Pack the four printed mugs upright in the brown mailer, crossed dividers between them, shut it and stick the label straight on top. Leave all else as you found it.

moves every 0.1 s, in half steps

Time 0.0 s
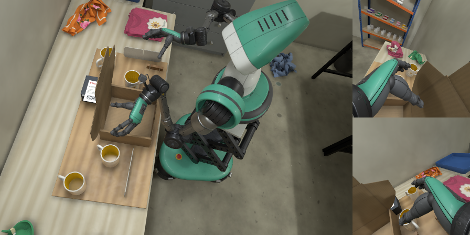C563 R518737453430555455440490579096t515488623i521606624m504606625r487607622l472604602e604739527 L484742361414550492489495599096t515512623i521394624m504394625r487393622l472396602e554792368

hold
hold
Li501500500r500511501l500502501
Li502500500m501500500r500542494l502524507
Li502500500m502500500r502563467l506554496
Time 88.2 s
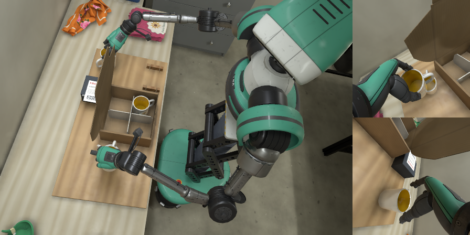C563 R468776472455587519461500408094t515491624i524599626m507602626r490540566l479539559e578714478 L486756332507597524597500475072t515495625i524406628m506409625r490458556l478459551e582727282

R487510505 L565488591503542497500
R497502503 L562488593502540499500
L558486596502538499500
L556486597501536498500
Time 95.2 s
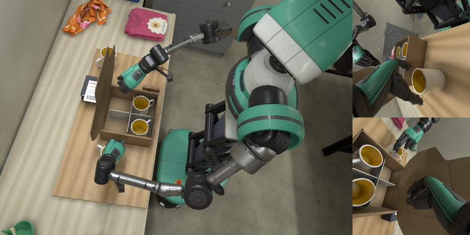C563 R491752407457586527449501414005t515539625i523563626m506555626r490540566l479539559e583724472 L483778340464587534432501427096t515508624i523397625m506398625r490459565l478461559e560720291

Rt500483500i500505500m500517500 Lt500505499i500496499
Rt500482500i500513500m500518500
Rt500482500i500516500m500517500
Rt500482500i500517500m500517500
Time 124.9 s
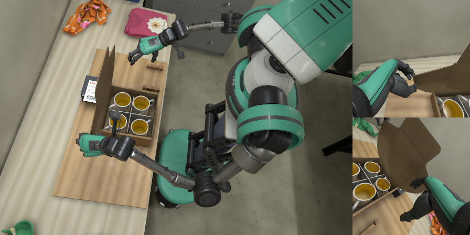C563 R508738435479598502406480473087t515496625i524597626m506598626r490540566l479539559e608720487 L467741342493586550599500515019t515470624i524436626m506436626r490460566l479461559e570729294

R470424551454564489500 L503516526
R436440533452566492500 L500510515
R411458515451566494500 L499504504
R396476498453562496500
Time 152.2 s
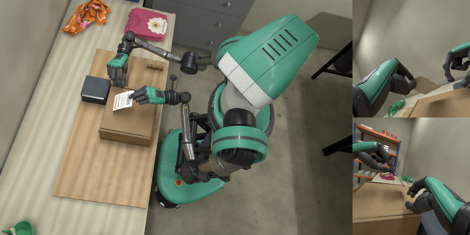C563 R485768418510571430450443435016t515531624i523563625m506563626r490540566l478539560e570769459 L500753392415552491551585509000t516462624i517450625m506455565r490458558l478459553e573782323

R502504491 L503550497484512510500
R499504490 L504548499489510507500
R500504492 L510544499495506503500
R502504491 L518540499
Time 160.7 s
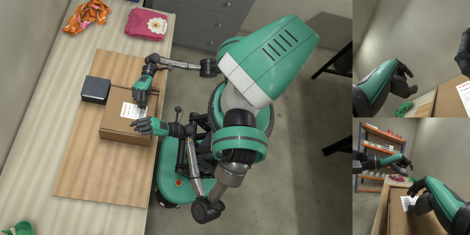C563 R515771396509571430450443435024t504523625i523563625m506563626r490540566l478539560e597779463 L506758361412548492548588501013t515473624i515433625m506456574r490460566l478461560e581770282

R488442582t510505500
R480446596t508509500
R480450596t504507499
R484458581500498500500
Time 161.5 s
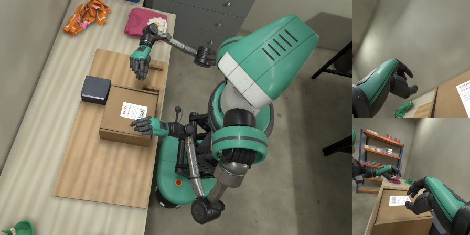C563 R510755423510571430450443435016t515532624i523563625m506563626r490540566l478539560e590771474 L506758361412548492548588501013t515473624i515433625m506456574r490460566l478461560e581770282

hold
hold
hold
R500502500
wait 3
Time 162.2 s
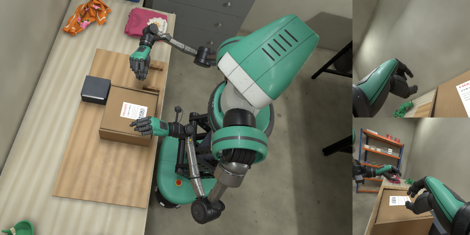C563 R510755423510571430450443435016t515532624i523563625m506563626r490540566l478539560e590771474 L506758361412548492548588501013t515473624i515433625m506456574r490460566l478461560e581770282

R500494506t500494500i500505500m500505500 L500494494t500506500i499494500
R501488512t500488500i500511500m500511500 L499488488t500512500i499488500
R502482516t500484500i500515500m500516500 L497482482t500516500i500484500
R503480518t500483500i500517500m500517500 L497480482t500518500i500483500
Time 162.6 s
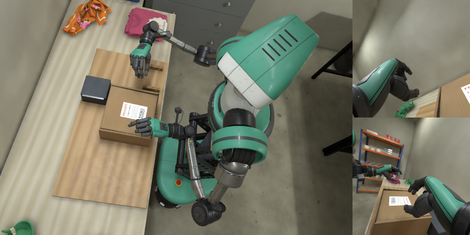C563 R510752425510571430450443435043t515518624i523576625m506576626r490540566l478539560e589770475 L505755358412548493548588501034t515487624i515419625m506456574r490460566l478461560e581769280

R503482518t500483500i500517500m500517500 L498484484t500518500i500483500
R502488514t500482500i500517500m500517500 L499488488t500518500i500483500
R502492508t500482500i500517500m500517500 Lt500517498i500484498
R501496502t500484498i500513499m500516499 L499498498
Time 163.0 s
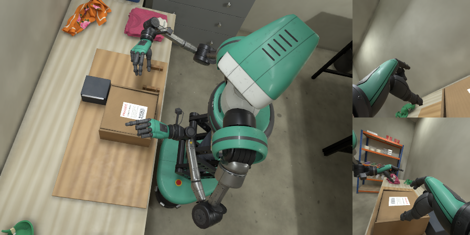C563 R510750428510571430450443435090t515494625i524599626m506599626r490540566l478539560e589769476 L505753356412548493548588501068t515509624i515397625m506456574r490460566l478461560e581767278

Ri500507499
Ri500505499
hold
Rt500499500
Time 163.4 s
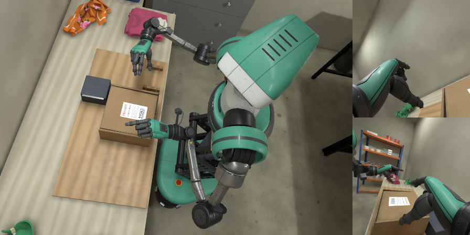C563 R510750428510571430450443435096t515488623i524606624m506606625r490540566l478539560e589769476 L505753356412548492548588501071t515513623i515397624m506456574r490460566l478461560e581767278

hold
hold
hold
hold
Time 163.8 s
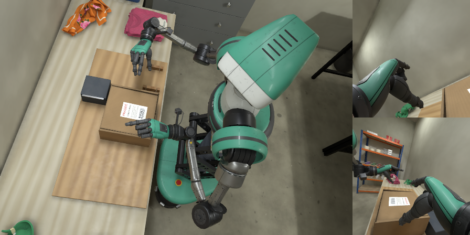C563 R510750428510571430450443435096t515488623i524606624m506606625r490540566l478539560e589769476 L505753356412548492548588501071t515513623i515397624m506456574r490460566l478461560e581767278

hold
hold
hold
hold
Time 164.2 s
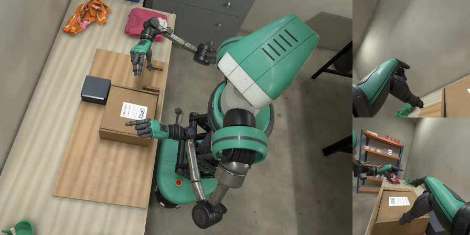C563 R510750428510571430450443435096t515488623i524606624m506606625r490540566l478539560e589769476 L505753356412548492548588501071t515513623i515396624m506456574r490460566l478461560e581767278

hold
hold
hold
hold
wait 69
done
